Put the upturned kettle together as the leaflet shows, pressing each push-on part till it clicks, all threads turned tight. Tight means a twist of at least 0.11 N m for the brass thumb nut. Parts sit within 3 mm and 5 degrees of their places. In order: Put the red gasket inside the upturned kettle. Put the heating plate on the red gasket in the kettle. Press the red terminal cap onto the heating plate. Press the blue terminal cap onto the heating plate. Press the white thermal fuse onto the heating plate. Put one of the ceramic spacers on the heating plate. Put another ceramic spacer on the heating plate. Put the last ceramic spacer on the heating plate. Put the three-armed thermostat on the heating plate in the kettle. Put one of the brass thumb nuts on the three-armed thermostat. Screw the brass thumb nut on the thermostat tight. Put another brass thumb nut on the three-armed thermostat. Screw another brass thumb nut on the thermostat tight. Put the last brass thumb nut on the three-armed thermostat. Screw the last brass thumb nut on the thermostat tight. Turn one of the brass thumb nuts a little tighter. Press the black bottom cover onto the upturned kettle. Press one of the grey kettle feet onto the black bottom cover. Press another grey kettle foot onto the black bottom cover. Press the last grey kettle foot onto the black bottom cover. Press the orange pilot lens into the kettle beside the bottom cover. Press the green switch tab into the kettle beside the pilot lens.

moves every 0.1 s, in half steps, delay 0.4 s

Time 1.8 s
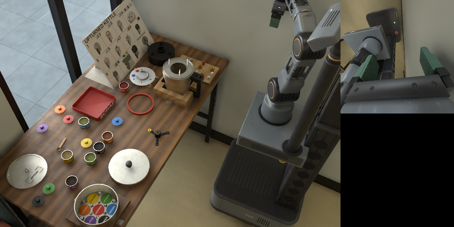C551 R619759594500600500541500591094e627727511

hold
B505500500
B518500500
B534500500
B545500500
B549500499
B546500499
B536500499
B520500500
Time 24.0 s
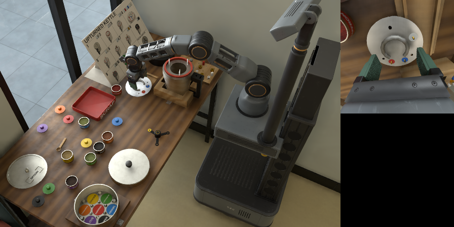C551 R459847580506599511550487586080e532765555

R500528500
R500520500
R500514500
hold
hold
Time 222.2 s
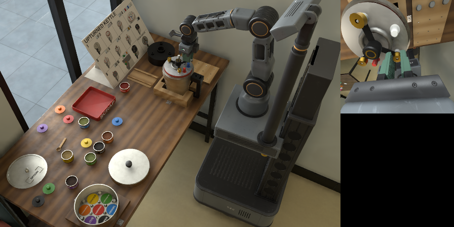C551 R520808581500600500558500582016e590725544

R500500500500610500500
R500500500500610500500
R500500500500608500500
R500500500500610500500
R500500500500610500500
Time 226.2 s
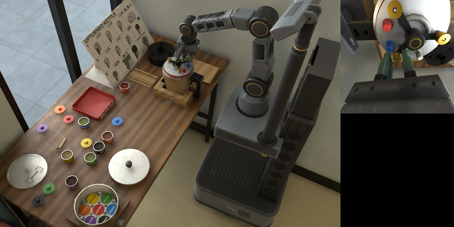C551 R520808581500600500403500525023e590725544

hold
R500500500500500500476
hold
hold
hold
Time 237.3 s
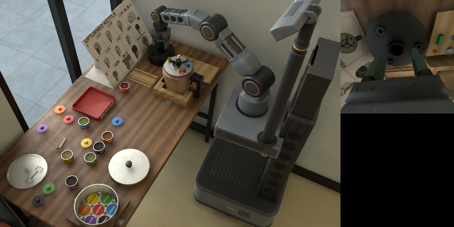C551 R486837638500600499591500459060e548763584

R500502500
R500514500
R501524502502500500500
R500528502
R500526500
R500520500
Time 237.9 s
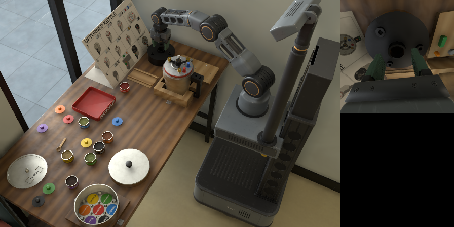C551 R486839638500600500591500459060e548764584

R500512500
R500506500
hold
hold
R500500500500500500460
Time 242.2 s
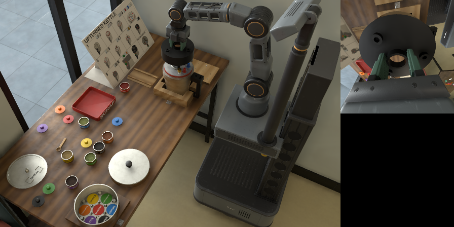C551 R508787578500600501590500457043e585726545

hold
R500514500
R500530500502502500500
R500542502
R500546500500500500500
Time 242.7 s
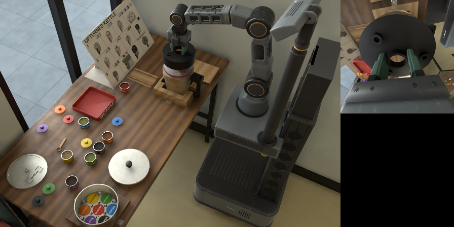C551 R509790575500600500590500457043e587726544

R500540500
R500528500
R500520500
R500516500
R500512500
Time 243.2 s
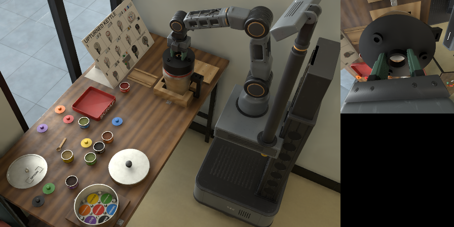C551 R509799575500600501590500456043e585726545

R500512500
R500512500
R500512500
R500516500
R500520500
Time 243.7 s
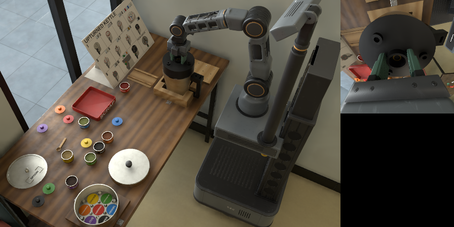C551 R509805575500600501590500456043e584726546

R500524500
R500528500
R500528500
R500526500
R500514500
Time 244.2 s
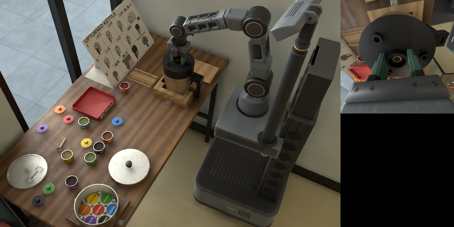C551 R509805575500600501590501456043e583726546

R500502500
R500498500
R500494500
hold
hold
R500496500
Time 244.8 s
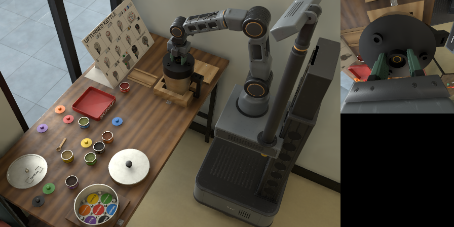C551 R509806575500600501590501457043e583727546

R500498500500500500510
R500498500500500500507
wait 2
R500500500
R500486500
R501466502
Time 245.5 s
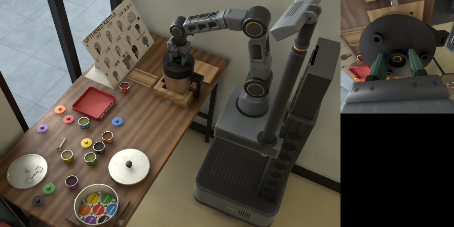C551 R509805575500600501590501457053e583726546

R504444509
R507432520500500500478
R516448543500498498500
R526476564500496500500
R530508579498494500500
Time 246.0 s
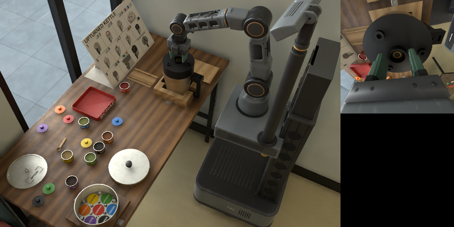C551 R509800576500600501590501457050e585726545

R533530584
R531546584500496500500
R530556579500494500500
R529562577500494500500
R527566575502494500500
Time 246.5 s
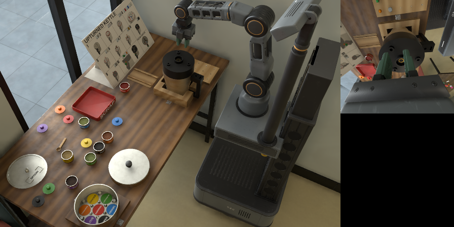C551 R515793592500600500591500460028e586726547

R526568570502494500500
R525572568500494500500
R524576563500496500500
R520578554502496500500
R512576534
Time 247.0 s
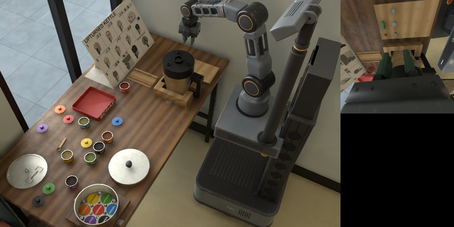C551 R523809613500600500593500464028e581729556

R506576518
R502578507
R501578502
R500562500
R500538500500500500500
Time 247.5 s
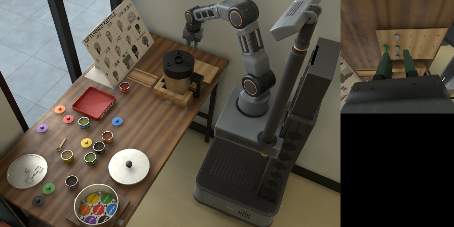C551 R528830627500600500595500468028e575735569

R500516498
hold
hold
hold
R498512500
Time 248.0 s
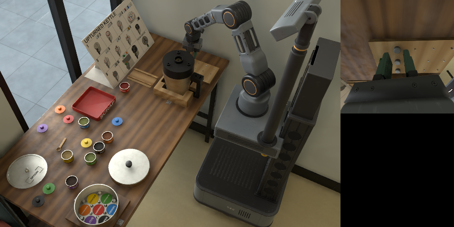C551 R528846627500600500595500468028e569740576

R498524501
R500528502
R502526500
R500520498
R500514500
hold
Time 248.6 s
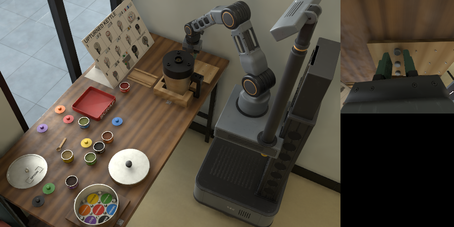C551 R528848627500600500595500468028e568742577

hold
R500500500500500500472
hold
hold
hold
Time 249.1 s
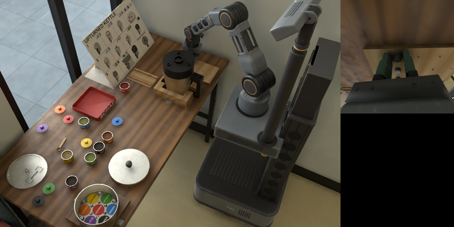C551 R528853627500600500595500468028e567744579

hold
hold
hold
hold
R500480500
R500456500
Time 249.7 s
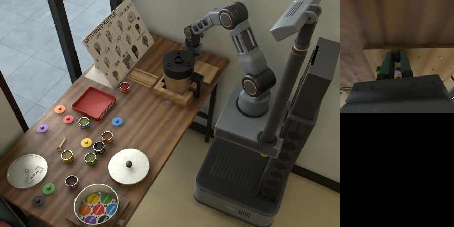C551 R528853627500600500595500468016e567744580

R500428498
R500406498
R499394494
R497394487
R496400474
R495404462500502498500
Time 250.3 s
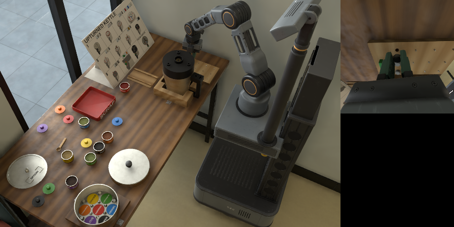C551 R528844627500600500595500468016e570740576

R492410447
R491420434
R490432421
R488442413
R488454406
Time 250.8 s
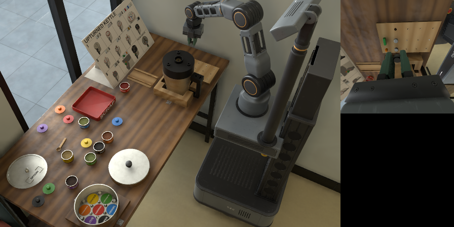C551 R527816622500600501594500467016e579731563

R487468402498500501500
R486480398
R486490396
R487504402
R488518413
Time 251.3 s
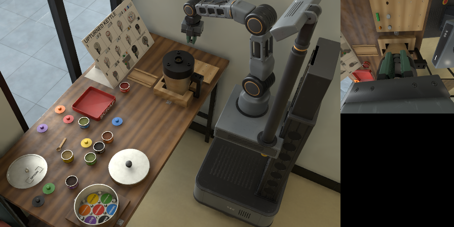C551 R525797600500600501594500467016e589726548

R492526440
R495526470
R497516489
R499506498
hold
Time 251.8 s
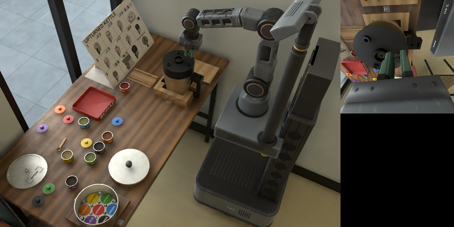C551 R521796573500600501594500467016e598725540

hold
hold
R500504500500502500500
R500506500
R500508500
R500508500
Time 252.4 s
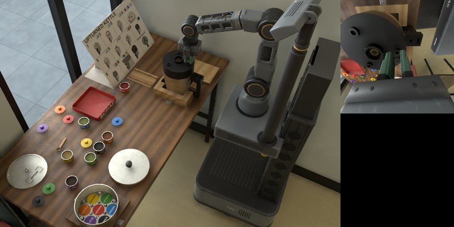C551 R521799569500600500594500467016e597725540

R500510500
R500512500
R500514500
R500516500
R502514500
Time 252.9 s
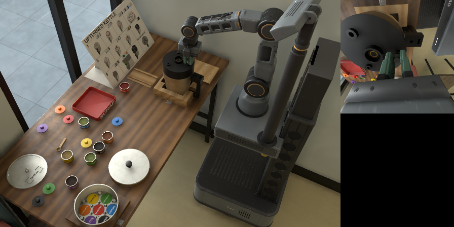C551 R521801569500600500594500466016e597725540

R502518500
R500520500499500498500
R500516502
R500510502
R500502500
